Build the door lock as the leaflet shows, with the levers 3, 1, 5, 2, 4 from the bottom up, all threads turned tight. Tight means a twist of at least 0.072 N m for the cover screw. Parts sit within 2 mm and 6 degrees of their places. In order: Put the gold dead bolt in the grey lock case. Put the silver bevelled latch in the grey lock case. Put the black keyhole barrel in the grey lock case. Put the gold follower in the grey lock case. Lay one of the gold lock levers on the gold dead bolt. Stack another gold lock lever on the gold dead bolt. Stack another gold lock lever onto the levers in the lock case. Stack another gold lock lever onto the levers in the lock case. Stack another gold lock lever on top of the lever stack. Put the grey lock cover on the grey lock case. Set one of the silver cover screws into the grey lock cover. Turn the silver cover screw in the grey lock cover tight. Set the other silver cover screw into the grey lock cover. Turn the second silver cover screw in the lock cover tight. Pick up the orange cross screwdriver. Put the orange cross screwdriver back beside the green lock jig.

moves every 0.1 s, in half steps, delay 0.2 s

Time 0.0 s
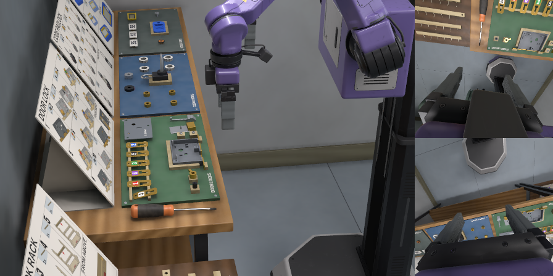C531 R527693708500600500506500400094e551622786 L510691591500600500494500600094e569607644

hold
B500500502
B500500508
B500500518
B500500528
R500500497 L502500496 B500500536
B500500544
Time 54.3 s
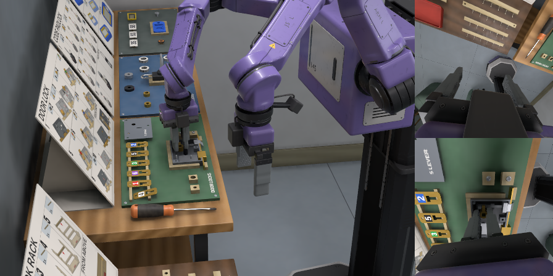C531 R480746648501600501595499531016e499663724 L522691529500600500472500596094e568607593

R501500502
R501498502502500499500
R503498500
R502500499
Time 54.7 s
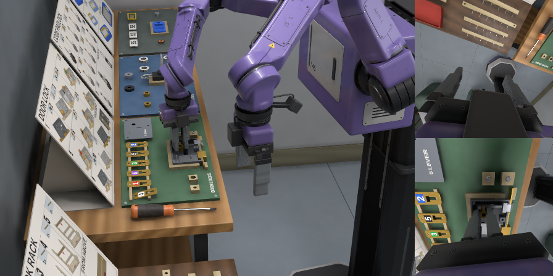C531 R480746648501600501595499531016e499663725 L521691529500600500472500596094e567607593

hold
R502502499
R500504500
hold
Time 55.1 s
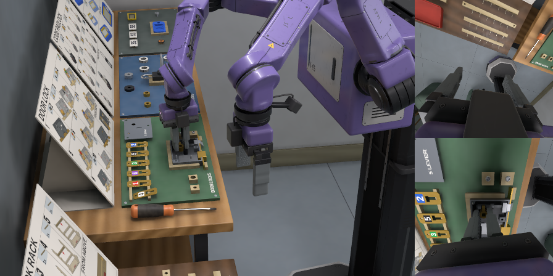C531 R480746648502600501595498531016e499663724 L521691529500600500472500596094e567607593

hold
R502504503
R505502506
R507502505
R508502504
hold
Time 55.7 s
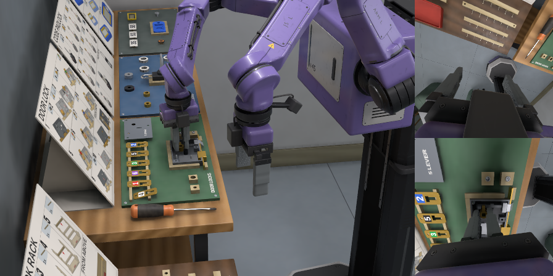C531 R480746648501600501595499531016e499663724 L521691529500600500472500596094e567606593

R510502503
R508500501
R506498501
R504496499
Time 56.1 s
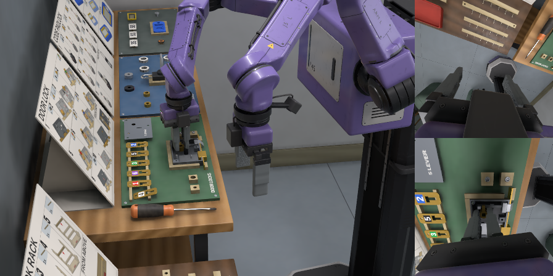C531 R480746648500600501595499531016e499663725 L521691529500600500472500596094e567607593

R502496499
R502498499
R500500500
R500504500
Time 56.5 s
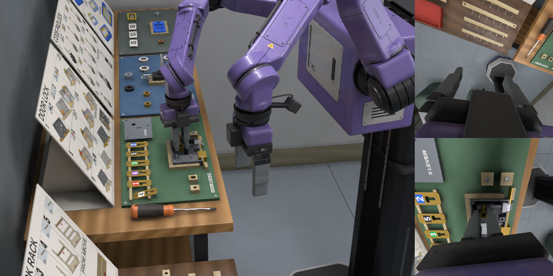C531 R480746648501600501595498531016e499662724 L521691529500600500472500596094e567607593

hold
R500504500
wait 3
R500502500
hold
